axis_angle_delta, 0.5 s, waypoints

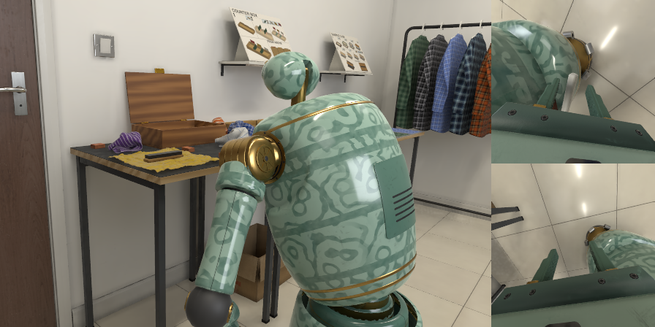R 232 -320 466, 0 1 -100, -100 -1 0, 60. L 191 189 288, -40 -13 -90, 86 28 -43, 50. Base. Camera -356 868 1094, 64 -73 -22, -75 -67 4

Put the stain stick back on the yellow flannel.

right position: 0.0 0.0 0.0
left position: -1.1 -0.8 -1.9
base: 0.0 0.0 0.0
